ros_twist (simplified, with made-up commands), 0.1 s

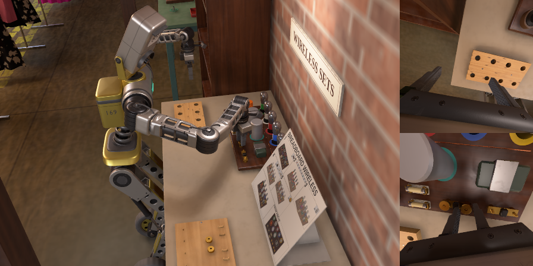R 477 -101 62, 0 9 -100, 33 -94 -8, 30. L 290 370 192, 0 0 -100, 0 -100 0, 110. Base. Camera 241 -1636 1216, 3 82 -58, 99 -9 -7

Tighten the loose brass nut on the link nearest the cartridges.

right_twist: {linear: {x: 0.000, y: 0.000, z: 0.000}, angular: {x: -0.02, y: 0.03, z: 0.03}}
right_gripper: {position: 0.019}
left_twist: {linear: {x: 0.000, y: 0.000, z: 0.000}, angular: {x: 0.00, y: 0.00, z: 0.00}}
left_gripper: {position: 0.110}
cmd_vel: {linear: {x: 0.000, y: 0.000}, angular: {z: 0.00}}
